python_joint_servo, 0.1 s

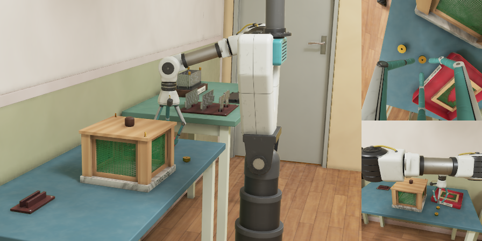R joints 101 82 -117 94 -90 71 -159, 439 -481 834, 0 0 -100, 99 -15 0, 45, tips 0 -29 199, 25 15 199, -25 14 199. Torso joints 356. Base. Camera -210 1549 1407, 28 -93 -22, -96 -29 2
arm.servo_j([1.758, 1.428, -2.046, 1.641, -1.575, 1.245, -2.780])
arm.gripper.move(0.045)
arm.move_thumb(0.000, -0.029, 0.199)
arm.move_index(0.025, 0.015, 0.199)
arm.move_middle(-0.025, 0.014, 0.199)
torso.move(0.356)
base.move(0.000, 0.000, 0.000)

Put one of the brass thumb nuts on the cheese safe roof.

arm.servo_j([1.709, 1.402, -2.062, 1.613, -1.572, 1.181, -2.782])
arm.gripper.move(0.016)
arm.move_thumb(0.000, -0.021, 0.197)
arm.move_index(0.015, 0.009, 0.196)
arm.move_middle(-0.015, 0.008, 0.196)
